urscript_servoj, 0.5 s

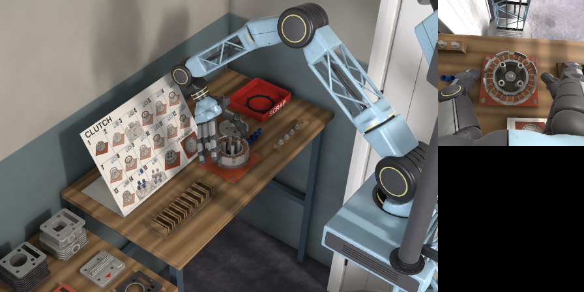R joints 9 51 19 83 -10 89 -80, 658 32 80, -65 -1 -76, -3 100 1, 131, tips 0 -79 176, 30 111 168, 0 76 179, -30 112 166. Torso joints 487. Base. Camera -359 1367 1486, 47 -60 -65, -78 -63 1
servoj([0.1609, 0.8899, 0.3280, 1.4427, -0.1713, 1.5545, -1.3905])
rq_move(35)
set_thumb([0.000, -0.079, 0.176])
set_index([0.030, 0.111, 0.168])
set_middle([0.000, 0.076, 0.179])
set_ring([-0.030, 0.112, 0.166])
set_torso([0.487])
set_base([0.000, 0.000, 0.0000])

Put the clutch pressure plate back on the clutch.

servoj([0.1628, 0.8476, 0.3343, 1.4328, -0.1621, 1.6123, -1.3890])
rq_move(32)
set_index([0.030, 0.124, 0.158])
set_middle([0.000, 0.077, 0.178])
set_ring([-0.030, 0.124, 0.158])
set_base([0.000, 0.000, -0.0001])
